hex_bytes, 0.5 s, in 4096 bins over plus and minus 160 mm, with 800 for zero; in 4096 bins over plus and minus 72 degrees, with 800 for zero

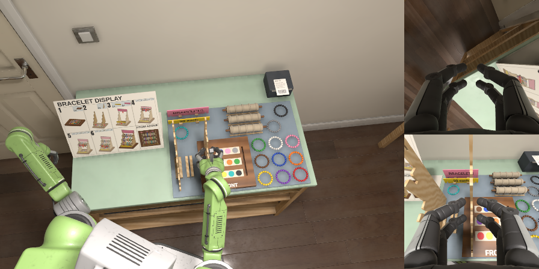R 36 1273 497, -9 64 76, 99 -1 12, 19, tips 19 -18 147, 18 18 146, -18 18 147, -18 -18 146. L -636 1349 479, 0 100 0, 46 0 89, 18, tips 18 17 146, 18 -17 147, -18 -17 147, -18 17 147. Base. Camera 1474, 1 91 42, 100 -1 0

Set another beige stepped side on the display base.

7E95D26CF7EB7FE7FEDC980080C7FF8007EF7FF8007F37FF800814802800800800800800800DAA800800800800800800800800800800800800800800800
